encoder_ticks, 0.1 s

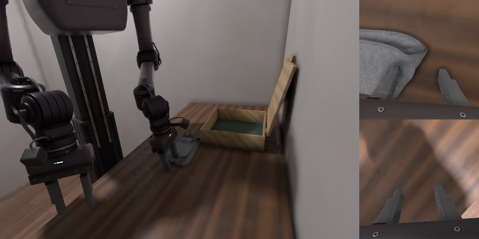R joints -18 8 2 104 -15 -77 46, 386 -272 102, 15 -8 -99, -51 -86 0, 46. L joints -2 4 -45 78 27 -72 39, 354 48 18, 10 13 -99, 34 -94 -9, 58. Torso joints 945. Base. Camera 773 -336 403, -64 68 -37, 75 66 -8
1844,2140,2073,3228,1882,1173,2572,46,2022,2094,1535,2931,2355,1225,2488,58,945,0,0,2048

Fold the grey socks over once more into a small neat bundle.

1845,2140,2072,3227,1883,1173,2572,46,2015,2099,1543,2934,2351,1230,2486,44,945,0,0,2048
